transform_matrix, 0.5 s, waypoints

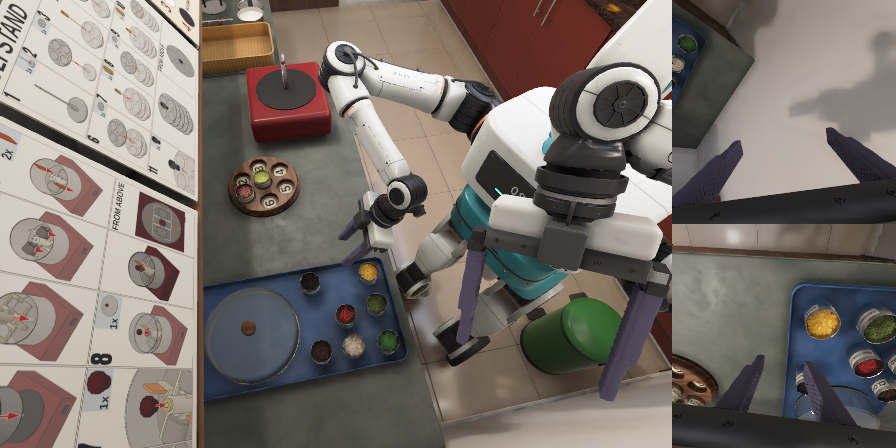R 416 -175 94, 38 -19 -90, 43 90 -1, 60. L 427 190 487, 37 54 -76, -48 81 35, 128. Base. Camera 649 134 884, -27 -42 -86, -86 52 2
right matrix: -0.818 0.427 0.384 0.416 0.384 0.904 -0.188 -0.175 -0.428 -0.006 -0.904 0.094; gripper: 0.060
left matrix: -0.799 -0.475 0.367 0.427 -0.231 0.808 0.542 0.190 -0.554 0.348 -0.756 0.487; gripper: 0.128
base: 0.000 0.000 0.000

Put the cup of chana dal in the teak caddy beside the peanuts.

right matrix: -0.820 0.427 0.380 0.387 0.386 0.904 -0.183 -0.110 -0.422 -0.003 -0.907 0.081
left matrix: -0.800 -0.475 0.367 0.427 -0.231 0.809 0.541 0.190 -0.554 0.348 -0.757 0.487
